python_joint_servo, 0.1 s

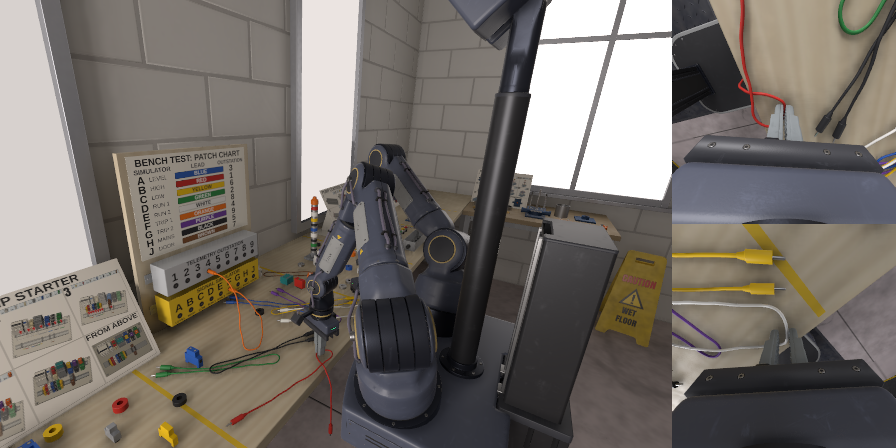R joints 11 48 -21 121 -33 5 46, 337 -322 17, 0 0 -100, -62 -79 0, 14. L joints -60 76 -31 105 44 24 74, 354 -47 19, 1 0 -100, 94 -34 1, 3. Torso joints 583. Base. Camera -71 631 679, 47 -82 -32, -86 -51 4
right.servo_j([0.193, 0.829, -0.364, 2.115, -0.579, 0.095, 0.811])
right.gripper.move(0.014)
left.servo_j([-1.046, 1.328, -0.537, 1.826, 0.765, 0.411, 1.293])
left.gripper.move(0.003)
torso.move(0.583)
base.move(0.000, 0.000, 0.000)

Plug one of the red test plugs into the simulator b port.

right.servo_j([0.192, 0.803, -0.360, 2.126, -0.579, 0.111, 0.806])
left.servo_j([-1.055, 1.311, -0.549, 1.832, 0.758, 0.427, 1.297])
left.gripper.move(0.000)
